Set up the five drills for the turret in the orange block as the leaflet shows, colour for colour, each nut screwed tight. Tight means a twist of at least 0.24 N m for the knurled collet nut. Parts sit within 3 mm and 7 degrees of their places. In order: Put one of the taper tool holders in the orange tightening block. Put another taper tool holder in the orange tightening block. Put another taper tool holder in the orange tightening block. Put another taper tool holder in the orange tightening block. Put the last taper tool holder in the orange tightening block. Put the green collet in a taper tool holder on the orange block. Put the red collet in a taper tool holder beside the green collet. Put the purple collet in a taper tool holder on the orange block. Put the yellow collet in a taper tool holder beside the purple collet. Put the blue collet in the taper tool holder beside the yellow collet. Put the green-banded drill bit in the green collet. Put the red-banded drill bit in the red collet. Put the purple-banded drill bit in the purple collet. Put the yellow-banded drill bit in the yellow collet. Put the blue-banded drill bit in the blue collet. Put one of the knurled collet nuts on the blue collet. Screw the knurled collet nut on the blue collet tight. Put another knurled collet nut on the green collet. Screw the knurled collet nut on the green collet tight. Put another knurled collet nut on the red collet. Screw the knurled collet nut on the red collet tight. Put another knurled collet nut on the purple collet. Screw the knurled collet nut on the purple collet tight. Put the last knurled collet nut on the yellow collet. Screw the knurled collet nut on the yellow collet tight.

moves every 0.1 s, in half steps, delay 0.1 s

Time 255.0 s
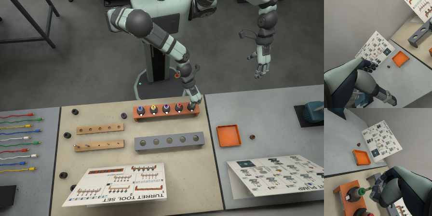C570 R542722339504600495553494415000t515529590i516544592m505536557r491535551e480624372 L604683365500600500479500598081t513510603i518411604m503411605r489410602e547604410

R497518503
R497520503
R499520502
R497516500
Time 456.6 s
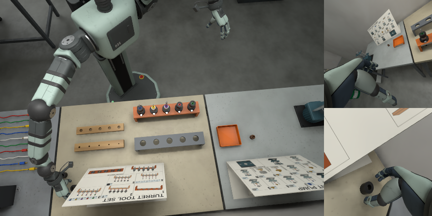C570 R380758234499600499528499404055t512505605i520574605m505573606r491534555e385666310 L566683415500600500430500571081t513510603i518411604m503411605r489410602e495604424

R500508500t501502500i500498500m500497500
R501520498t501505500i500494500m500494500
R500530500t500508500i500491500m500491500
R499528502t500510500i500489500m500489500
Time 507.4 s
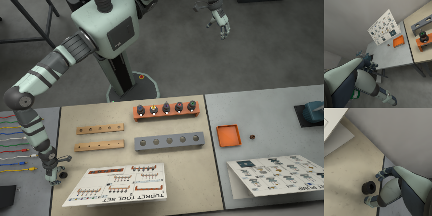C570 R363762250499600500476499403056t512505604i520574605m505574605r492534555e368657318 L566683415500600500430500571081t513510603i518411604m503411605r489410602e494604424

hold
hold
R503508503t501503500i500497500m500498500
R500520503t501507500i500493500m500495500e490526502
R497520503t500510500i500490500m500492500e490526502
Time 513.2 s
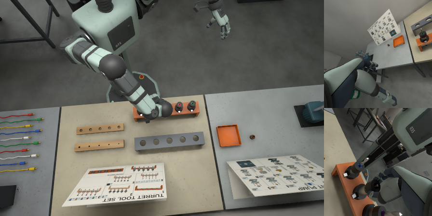C570 R488730335497600500457498590027t513519604i520559605m505560605r492536547e457639338 L566683415500600500430500571081t513510603i518411604m503411605r489410602e494604424

R497512500498504493500
R496502502500520494500
R496500502500542497500
R497500500501572498500e455478466
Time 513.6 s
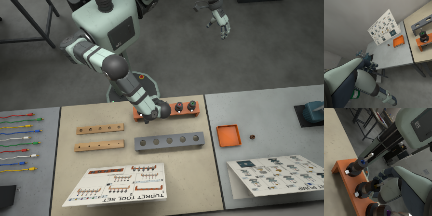C570 R488734336500600500462500593027t511519604i521559605m506560605r492536547e457640338 L566683415500600499430500571081t513510603i518411604m503411605r489410602e494604424

R497498500500596500500
R497498500500608500500t503513498m499495499
R497498500500612500500
R499500502500612500500
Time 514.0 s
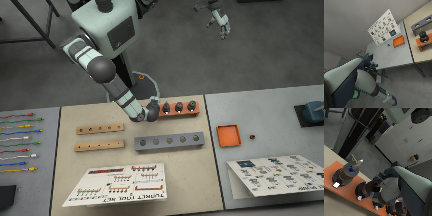C570 R488734335501600500524500597027t511519604i521558605m505560605r492536547e447633333 L566683415500600499430500571081t513510603i518411604m503411605r489410602e494604424

R499500502500612500500
R499500502500610500500
R499500502500610500500
R497500503499610502500t504512497m500494498
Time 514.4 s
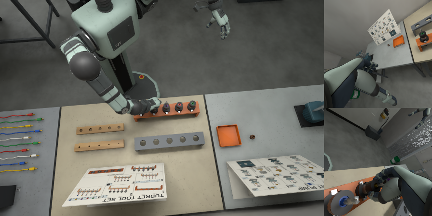C570 R488734335500600500587500550027t511520604i521559605m505560605r492536547e438625332 L566683415500600499430500571081t513510603i518411604m503411605r489410602e494604424

R497500503499606502500e523474547
R499500502498598499500e528482544
R497500503498588499500e529492536
R499500504499582502500e539502534
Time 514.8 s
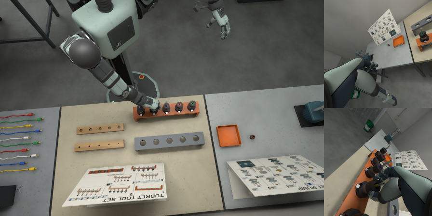C570 R488734335500600500597500476027t512520604i521559605m505560605r492536547e440620340 L566683415500600500430500571081t513510603i518411604m503411605r489410602e494604424

R500500503499582502500e549512535
R500500503500584500500e554524532
R500500503500590500500e559530539
R502500501499602502500
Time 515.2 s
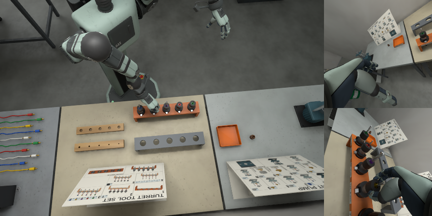C570 R488734336501600500568500426027t512520604i521560605m505560605r492536547e448621346 L566683415500600500430500571081t513510603i518411604m503411605r489410602e494604424

R502500501499610502500
R502500501499614502500e548544521
R502500501500614500500e538554493
R499500502500616500500
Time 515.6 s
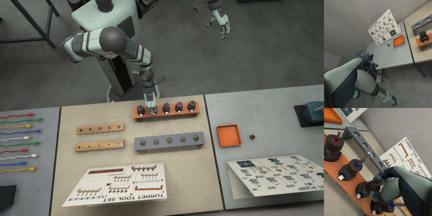C570 R488734336501600500500500400027t512520604i521559605m505560605r492536547e459628355 L566683416500600499430501571081t513510603i518411604m503411605r489410602e494604424

R499500502502612501500
R499500502502614501500e529550504
R499500502502598501500t504513498i498493499e523540510
R499500502500570500500
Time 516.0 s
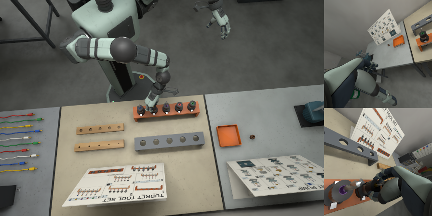C570 R488734336501600500428500431027t512520604i521559605m505560605r492536547e465638354 L567683415500600499430500571081t513510603i518411604m503411605r489410602e494604424

R499500502501546498500
R499500502501538498500e508518499
R497500500502538501500
R499500502502538501500e507514504
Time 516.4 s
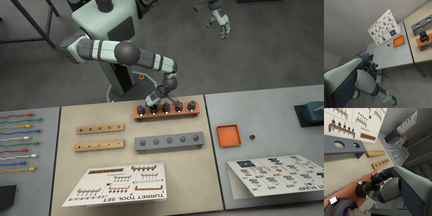C570 R488734336501600500406501466027t513520605i520559605m505560605r492536547e467642354 L566683415500600499430500571081t513510603i518411604m503411605r489410602e494604424

R497500500500542500500
R497500500500552500500e502514491
R497500500500546500500
R497500500500524500500
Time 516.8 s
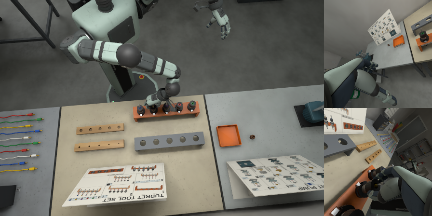C570 R488734336500600500400500497027t513520605i520560605m505560605r492536547e468644353 L566683415500600499430500571081t513510603i518411604m503411605r489410602e494604424

hold
Rt501512497
hold
R497500500500504500500t501506499i499496499m500497499
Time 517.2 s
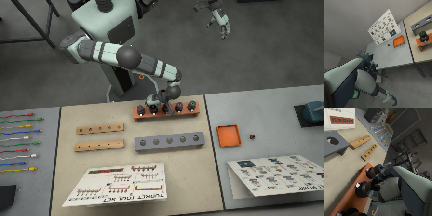C570 R488734336500600500400500507027t513520605i520560605m505560605r492536547e468645352 L566683415500600499430500571081t513510603i518411604m503411605r489410602e494604424

R496500499500508500500t501500500i500499500m500499500
Rt500499500i500501500m500501500
R496500499500498500500
R497500500500490500500t501500500i500501500m500501500
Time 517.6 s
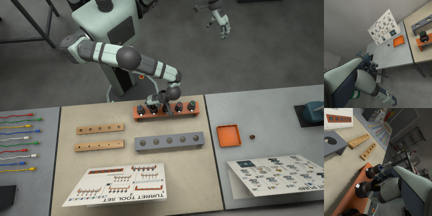C570 R488734335500600500401500511030t513518605i520561606m504561605r492536547e468646352 L566683415500600499430500571081t513510603i518411604m503411605r489410602e494604424

R497498500500486500500t501499500i500502500m500501500
R496498502501476498500t500496500i500504500m500504500
R496500502501456498500e502478525
R497500500500432500500i500502500m500502500r500499503
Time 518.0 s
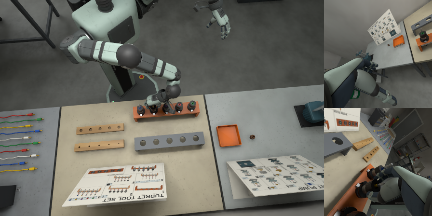C570 R488734335501600500400501496035t513516605i520564606m505564605r492536547e468644353 L567683415500600499430500571081t513510603i518411604m503411605r489410602e494604424

R496498502498410499500m500499500r500498505e496468526
R497498503500398500500i500499500m501499500r500498505e486472501
R499498502500392500500r500499505e481468494
R498498499500390500500r500500504e477466487
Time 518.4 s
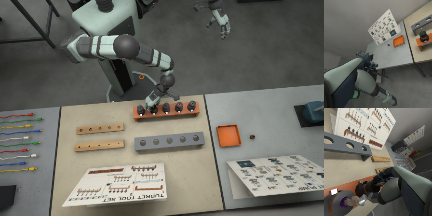C570 R488734336500600500423500436037t513514605i520564606m505564605r492534552e467638357 L566683416500600499430500571081t513510603i518411604m503411605r489410602e494604424

R497498500500390497500
R499498502500392497500
R497498503501392498500e466464484
R497500503500392500500
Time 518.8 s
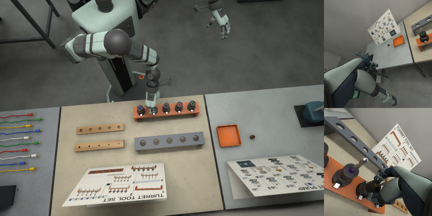C570 R488734336500600500492500400037t513514605i520564606m506564605r492534555e461629356 L566683415500600499430500572081t513510603i518411604m503411605r489410602e494604424

R497500500501390498500
R498498499500398497500
R496498499500408497500e434480439
R496500499498414499500e438478456
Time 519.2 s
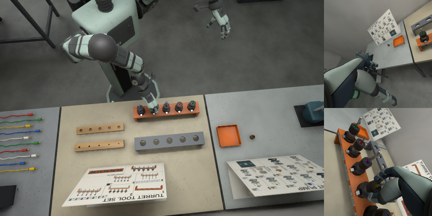C570 R488734336500600500562500422037t513514605i520564606m506564605r492534555e451624346 L566683415500600499430500571081t513510603i518411604m503411605r489410602e494604424

R497498500500416500500e441484458
R500496500501416498500e432500441
R501496498501416498500
R497500497501406498500
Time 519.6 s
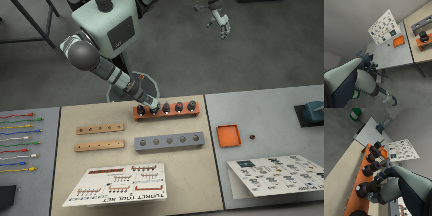C570 R488734336500600499595500470037t513514605i520564606m506564605r492534555e439621337 L566683416500600499430500571081t513510603i518411604m503411605r489410602e494604424

R497500497501398498500
R498500499501392498500
R499498502500390500500
R499498502500390500500
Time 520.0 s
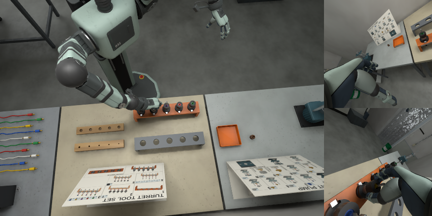C570 R488734335500600500591500541037t513514605i520564606m506564605r492534555e429626326 L566683415500600500430500571081t513510603i518411604m503411605r489410602e494604424

R500500500500390500500
R497500500500392500500
R497500500500390500500
R497498500500390500500
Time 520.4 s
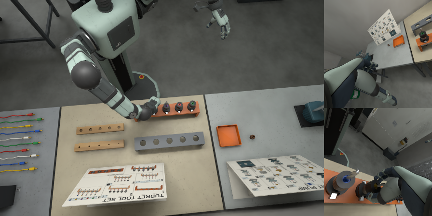C570 R488734335501600499535500594037t513514605i520564606m506564605r492534555e438632327 L566683415500600500430500571081t513510603i518411604m503411605r489410602e494604424

R499500502500394500500
R497498503500410500500
R497500503500434500500
R496498502500464500500
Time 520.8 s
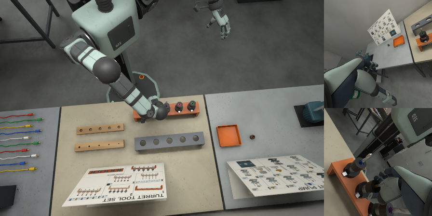C570 R488734335501600500466501594037t513514605i520564606m506564605r492534555e452637334 L566683415500600499430500571081t513510603i518411604m503411605r489410602e494604424

R497500500
hold
hold
R499498502500504500500t500503500i500497500m500498500
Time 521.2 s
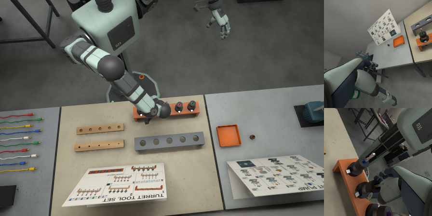C570 R488734335501600500457500590037t513514605i520564606m506564605r492534555e455639337 L566683415500600499430500571081t513510603i518411604m503411605r489410602e494604424

R497498503t500505500i500494500m500495500
R497498503500506500500t499506500m500495500
R497500500500512500500t499505500i500494500m500495500
R497500500500524500500t500500499i499498500m500495500
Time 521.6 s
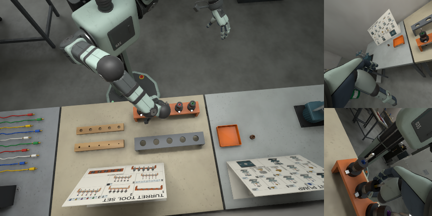C570 R488734336501600500460500592030t513517605i520559606m506560605r492534555e455638337 L566683415500600499430500571081t513510603i518411604m503411605r489410602e494604424

R497498500500540500500t501507499i499496499m500497499
R497500500500570500500t502514497i499494498m499494498r500500498
R499500502500596500500t502519495i499492497m499492496
R497498500500608500500t502518495i499492498r500500497e424472460
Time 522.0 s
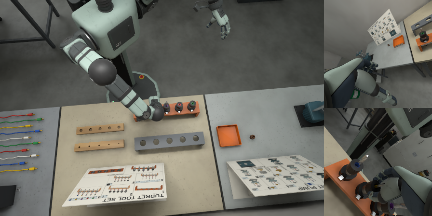C570 R488734335501600500498500600027t512519605i520558605m505559605r492534554e449636332 L566683415500600499430500571081t513510603i518411604m503411605r489410602e494604424

R497498503500610500500t502518495i498491498m500491497
R497498503500610500500t502515497m500492498r500500498
R499498504500610500500t503516496m500491498r500500498
R500498503500612500500t503517496i499490498m500490497r500500498
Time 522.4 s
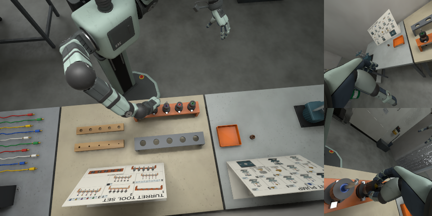C570 R487734335500600500570500572027t512519604i520558605m505560605r492534551e434630326 L566683415500600499430500571081t513510603i518411604m503411605r489410602e494604424

R499498502499612502500r500500498
R499498502499608502500r500500498
R497500503499604502500e531478535
R497500503498594499500e538488533
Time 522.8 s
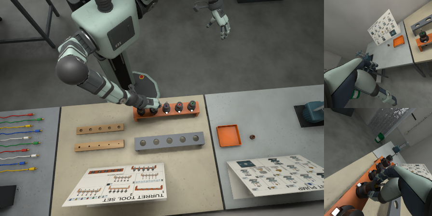C570 R488734335500600500600500501026t512520604i521558606m505559605r492534549e429625327 L566683415500600500430500571081t513510603i518411604m503411605r489410602e494604424

R497500503497584500500t504517495r500501499e543498527
R497500503499578502500e561500540
R499500502499578502500e582498564
R500500503499578502500e580510560
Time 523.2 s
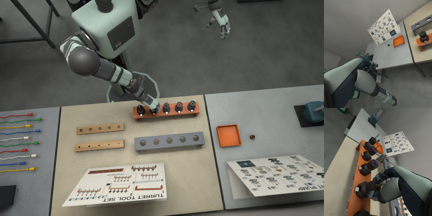C570 R488734336501600500582499443026t513520604i521558606m505559605r492535548e438623334 L566683415500600500430500571081t513510603i518411604m503411605r489410602e494604424

R500498503499582502500r499501499e573520556
R500500503500596500500
R499500502500606500500
R499498502499612502500
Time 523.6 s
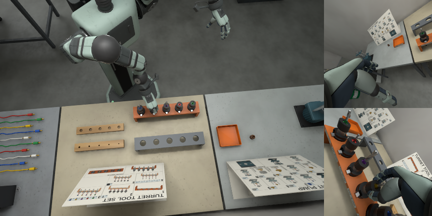C570 R488734336501600500533500406026t513519604i521558606m505559605r491536547e453626347 L566683415500600500430500571081t513510603i518411604m503411605r489410602e494604424

R499500502500612503500
R499500502502614501500
R499500502500614500500
R499500502500612500500
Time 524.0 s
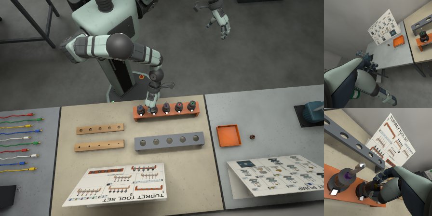C570 R488734336501600500456500410026t513519604i521557606m505559605r491536547e462632354 L566683415500600499430500571081t513510603i518411604m503411605r489410602e494604424

R499500502502612501500e526548504
R497500500502612501500e522542506
R499500502502606501500e516538500
R499500502501590498500e508526491
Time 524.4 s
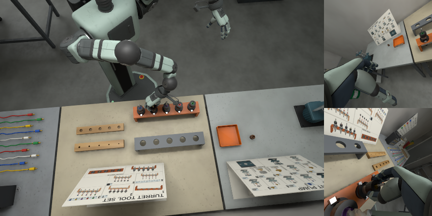C570 R488734335500600499405500469026t513519604i521557606m505559605r491536547e467641355 L567683415500600499430500571081t513510603i518411604m503411605r489410602e494604424

R499498502501564498500
R497498500503534500500
hold
Rt502514497i498492498m500493498r500501500
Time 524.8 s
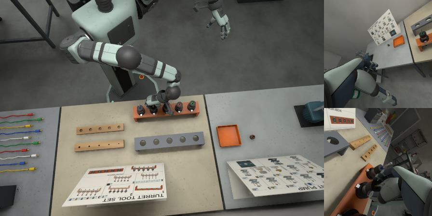C570 R488734335500600500400500508026t513519604i521557606m505559605r491536547e468645352 L566683415500600499430500571081t513510603i518411604m503411605r489410602e494604424

Rt502513498i498493498m500494498
Rt501508499i499495499m500496499
R499500502500506500500t500502500i500499500m500499500r500499500
R499500502500508500500t500500499i501500500m500500499
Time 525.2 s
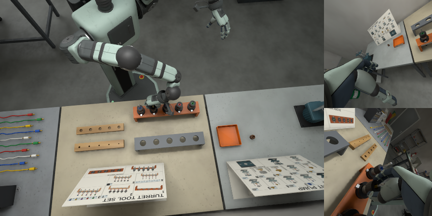C570 R488734335500600500400500508028t512518605i520558606m505559606r491537547e468645352 L566683415500600499430500571081t513510603i518411604m503411605r489410602e494604424

R499500502500500500500i500501500m500500499
R499500502500492500500t501499500m500500499
R497498500498488499500i500501500m500501500
R496498502500480497500t500496500i500503499m500503500
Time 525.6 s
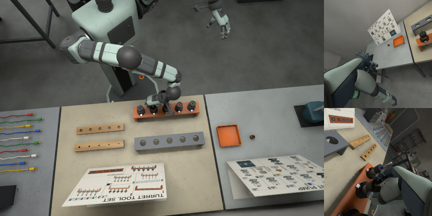C570 R488735335500600500400500507031t513517604i521560606m505561605r491536547e468646352 L566683415500600499430500571081t513510603i518411604m503411605r489410602e494604424

R497498500501462498500i500506499m500504500r500499503
R497500500500440500500t500498500i499504500r501498505
R497500503500416500500i499502500m500501500r501499506
R497498503500400500500m500499500r500499505e491464519
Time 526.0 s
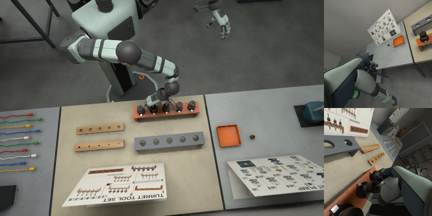C570 R488735335500600500403500474038t512514604i520565605m505565605r492534551e468642355 L566683415500600499430500571081t513510603i518411604m503411605r489410602e494604424

R497498503500392500500e483466501
R497498500500392497500r500500502e476470482
R497498500500390497500e472468481
R498498499498390499500
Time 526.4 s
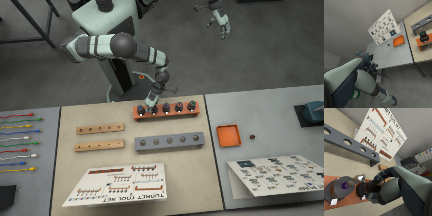C570 R488734336501600500449501414037t513514604i520564605m505564605r492534555e465635356 L566683416500600499430500571081t513510603i518411604m503411605r489410602e494604424

R499498502500390500500
R497498503500390500500
R496498502501392498500
R497500500500394497500
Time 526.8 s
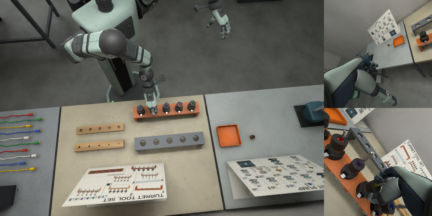C570 R488734336500600500525500403037t513514604i520564605m505564605r492534555e458627354 L566683416500600499430500571081t513510603i518411604m503411605r489410602e494604424

R497500497500404497500e435480432
R497500497501412498500e436478449
R497498500501416498500e439480460
R499496502500418497500e433496446
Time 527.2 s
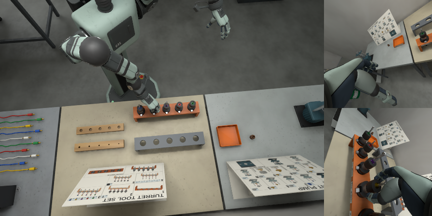C570 R488735336500600500580500441037t513514604i520564605m505564605r492534555e446622342 L566683415500600500430500572081t513510603i518411604m503411605r489410602e494604424

R500496500500418497500
R500498497500410500500
R498500496500400500500
R498500499500392500500
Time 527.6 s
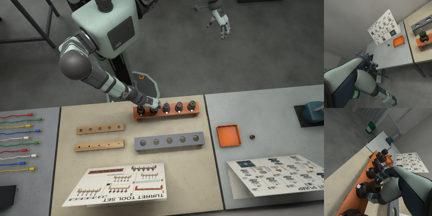C570 R488734336500600499600500497037t513514604i520564605m505564605r492534555e432623330 L566683415500600499430500571081t513510603i518411604m503411605r489410602e494604424

R497498500501390498500
R499498502500390500500
R498500499500390500500
R500500500500390500500
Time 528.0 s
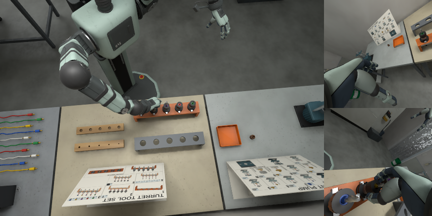C570 R488734335501600499573500569037t513514604i520564605m505564605r492534555e431628325 L566683415500600499430500571081t513510603i518411604m503411605r489410602e494604424

R499500502500390500500
R497500503500390500500
R496500502502394501500
R497498500502406501500
